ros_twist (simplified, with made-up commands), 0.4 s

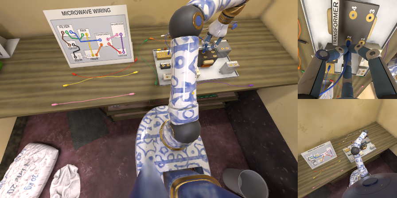R 501 -249 975, 2 9 -100, -93 36 2, 2, tips 0 -7 147, 9 5 147, -7 4 148. Base. Head -7 66. Camera -1 144 1455, 41 -5 -91, -12 -99 0

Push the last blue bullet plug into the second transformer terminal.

twist: {linear: {x: 0.003, y: -0.003, z: -0.016}, angular: {x: 0.00, y: 0.00, z: 0.00}}
gripper: {position: 0.000}
thumb: {thumb_x: 0.000, thumb_y: 0.012, thumb_z: -0.005}
index: {index_x: -0.015, index_y: -0.012, index_z: -0.007}
middle: {middle_x: 0.017, middle_y: -0.009, middle_z: -0.008}
cmd_vel: {linear: {x: 0.000, y: 0.000}, angular: {z: 0.000}}
head: {pan: 0.00, tilt: 0.00}
